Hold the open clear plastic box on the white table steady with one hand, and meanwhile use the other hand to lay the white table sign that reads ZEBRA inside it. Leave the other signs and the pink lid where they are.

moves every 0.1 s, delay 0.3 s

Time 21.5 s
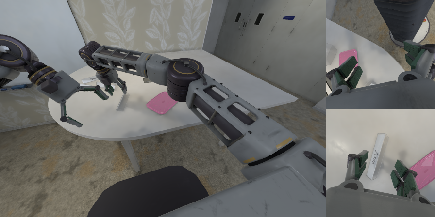C543 R435588387512595528599487501072e518538324 L438566319559581493453527416112e356552242

hold
hold
hold
R502504502500500500497
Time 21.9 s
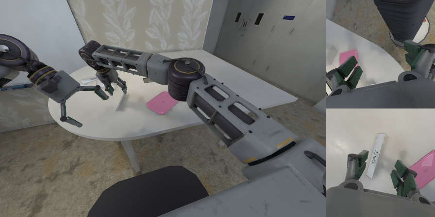C543 R435587387512595528599488501072e519538324 L439565319559581493453527416112e356552242

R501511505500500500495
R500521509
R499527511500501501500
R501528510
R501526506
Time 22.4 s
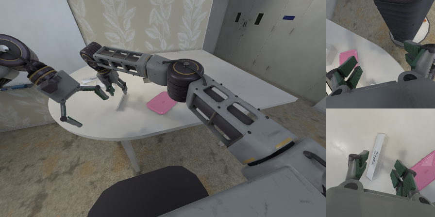C543 R435591389512595527599487502067e516541323 L439565319559581493453527416112e356552243

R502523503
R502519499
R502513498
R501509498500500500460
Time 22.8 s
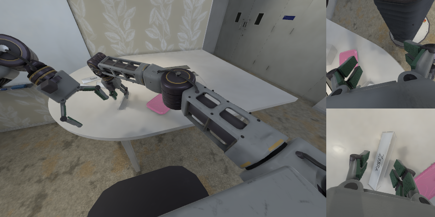C543 R434603393512596527599488501067e513547322 L439565319559581493453527416112e356552242

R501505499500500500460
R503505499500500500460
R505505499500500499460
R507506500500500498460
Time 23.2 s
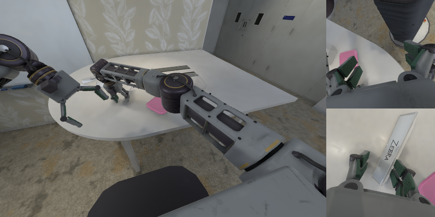C543 R434607393511596527599488501064e512549322 L439565319559581493453527416112e356552243

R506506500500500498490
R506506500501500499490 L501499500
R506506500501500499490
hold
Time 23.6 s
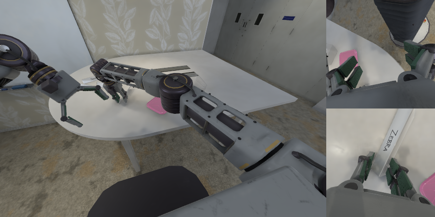C543 R433606393510596527599489501043e513549322 L439565319559581493453527416112e356552243

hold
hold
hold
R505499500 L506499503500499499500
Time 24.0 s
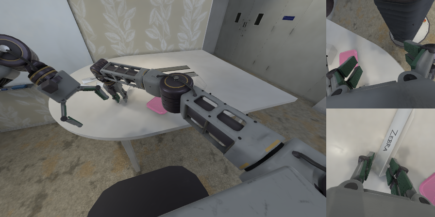C543 R434606393510596527599489501043e513548322 L439565319559581493453527416112e356552243

R505489500 L513500508499498499500
R504470500 L523500514499497498500
R505451499 L532500519499496496500
R511443500 L538501523498494495500
R518445503500499500500 L541502525498494496500
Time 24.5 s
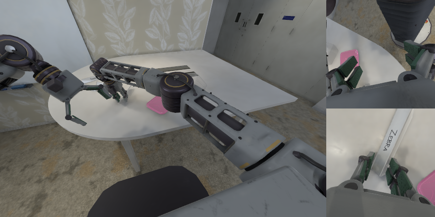C543 R434602393511595528599488501042e513546322 L443566322560579493456527414112e358553247

R530451509500498500500 L543502527498494496500e518502532
R541461513500498500500 L543501528498494495500e521501533
R549472516500497500500 L542501528498494495500e521503530
R553482517499497500500 L542502528499494495500e524505531
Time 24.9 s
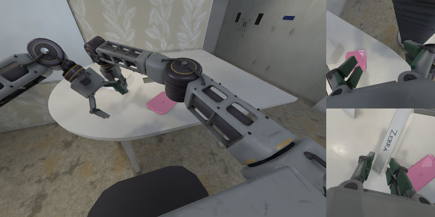C543 R441580395511595528599488502042e520535324 L460567333566575495464526410112e364554260

R554490518499497500500 L542501528499494495500e525504529
R554496518500497500500 L542502527498494495500e526503528
R554498519500497500500 L541502527499493495500
R555499519500497500500 L541503527499493495500
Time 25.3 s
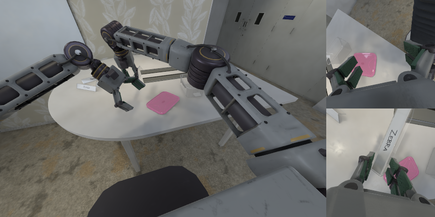C543 R461572403510596528599488506042e540531331 L476568345571570498473525407112e373555272

R554498518500497500500 L541500527499494495500
R553498518500497499500 L541501527498494495494
R553499518500497499500 L541502528498494495500
R552498518500497500500 L540502527499494495480
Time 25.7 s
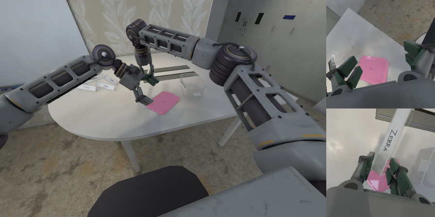C543 R484572411508595529599488511042e560531334 L493569357576565502482523404112e385556283

R552498518500497500500 L541501527499493495500
R552498518500497500500 L541501527499493495478
R552498518501497500500 L540501527498494495500
R552498518501497500500 L539501527498494495478
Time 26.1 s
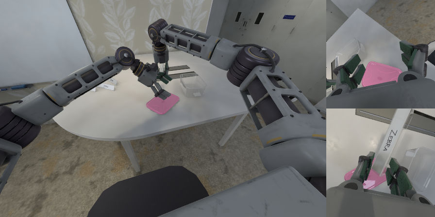C543 R506572419507596529598488516042e575532333 L511571369580560506492521403092e399557292

R552498518501496500500 L540501527499493495500
R552498518500496499500e515502496 L540501527499493495479
R551498518500497499500e511501496 L539501527499493495500
R549497518501498500500 L538500527499494495486
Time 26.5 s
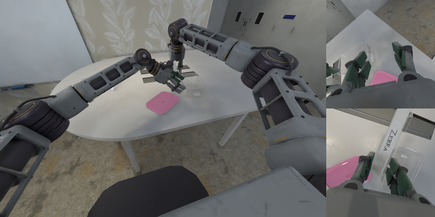C543 R528572427505595529597488521042e587534331 L528572381583555511501518402062e417558298

R546498516501498500500 L535500524498494495500
R541498514501497500500 L531499521499494495500
R530498510 L523499516500495496500
R520497506 L515499511500496498500
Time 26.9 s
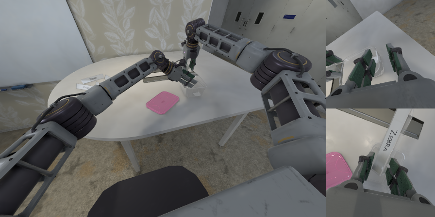C543 R549572435504596529596488525042e592535329 L544573393585550515509514401040e438557301

R510497502500499499500 L507499505500497499500
R503498499
hold
R499498498
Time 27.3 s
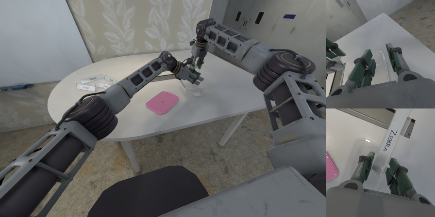C543 R559572439503595529595488527042e593535328 L551574399586547519515512402040e451555300

hold
hold
L499498496
R498497497 L497497495
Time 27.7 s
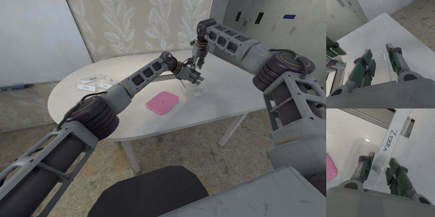C543 R560572439504596529595488528042e594535329 L552574399586547520516512402040e451555300

R497497497 L496497495
hold
hold
hold
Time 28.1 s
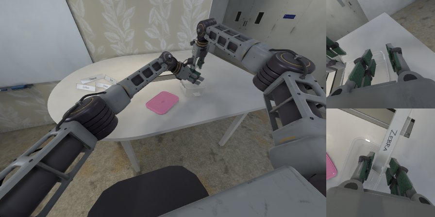C543 R559572439504596529595488528042e593535328 L551573398586547520516512402040e450556300

R503498495 L499504498500500500493
R508498491 L498511499500500500486
R516497485 L498520499500499500500
R524497480500499501500 L499524499
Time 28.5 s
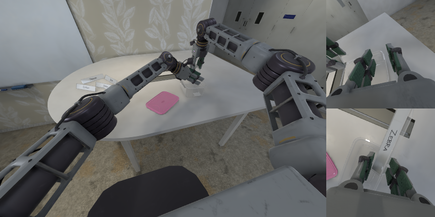C543 R559572438504596529595488528042e594535328 L551574398586547520516512402037e450556300

R530497475500498501500 L499523498
R534498471 L499517497
R536501469500499500500 L498510497
R536504470499499500500 L498504497500499500497
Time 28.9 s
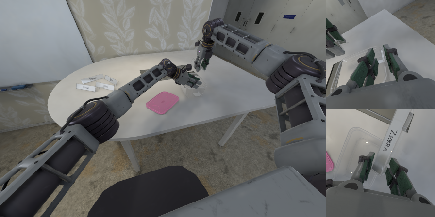C543 R569572431503595530595488529042e607537322 L551584399586547520516512402026e451561299

R535512470499498501500 L498500497
R534520471 L498499497500500500489
R531528474
R525533479499499500500 L499498497500500500485
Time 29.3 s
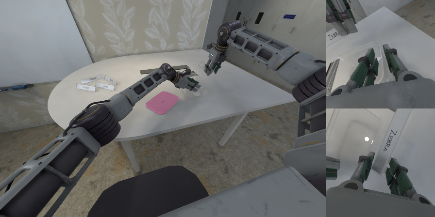C543 R584574419502595530594489531042e622540310 L551588399586547521517512402023e450563299

R518537484
R511536490500499500500e508505489
R505533494e504503495
R501529497e501504499
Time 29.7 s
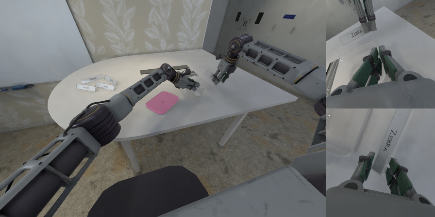C543 R595589411501596529594489532042e632546300 L551588399586547521517512402005e450563300

R500524498e499505502
R499519498e498505504
R499511498
R499506499500500500526 L499498497501500499500
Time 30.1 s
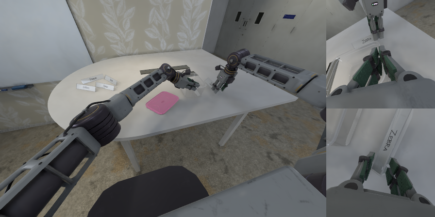C543 R597603410501596529594489533042e634548298 L550588400586547520517512402005e451563299

hold
hold
hold
R500497498
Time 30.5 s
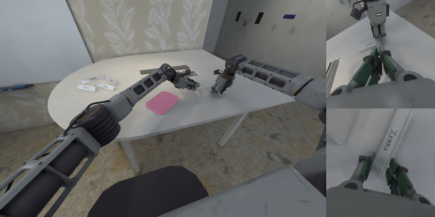C543 R596607410501596529594489533054e633549298 L551588399586547521517512402005e450563300

R500494499
R499489500500501500500
R498484506497502499500
R498483513494504498500
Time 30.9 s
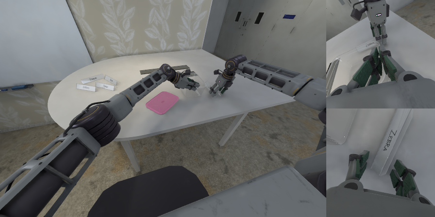C543 R597606410501596529594489533068e634549298 L551588400586547521517512402005e450563299

R496488520492506497500
R495493523490507496500
R495496523490507496500
R496498521491507497500
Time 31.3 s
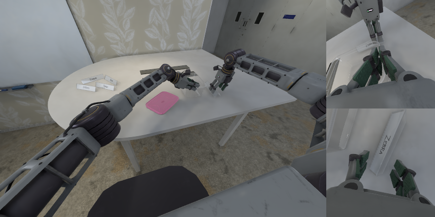C543 R596601415504598522595490528068e627547306 L551588400586547521517512402005e450563300

R497499519492506497500
R497499515493505497500
R497499510495503498500
R499499504498502498500
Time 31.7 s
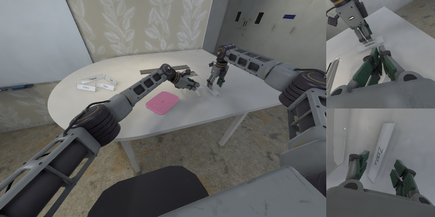C543 R595600424509599508597489521068e615545318 L551588399586547521517512402005e451563299

R500498500500501499500
hold
L499498497
hold
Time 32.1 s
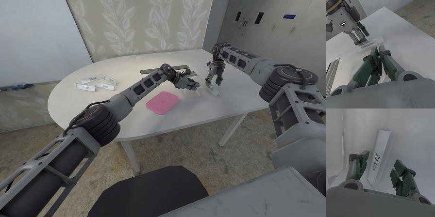C543 R595600428512599501598488517068e602545326 L551588399586547521517512402005e451563299

R499500498
R499503498 L499498497500500500500
R499508498 L499498497499500500500
R498512498500499500500
R498514498 L499497497499500499500
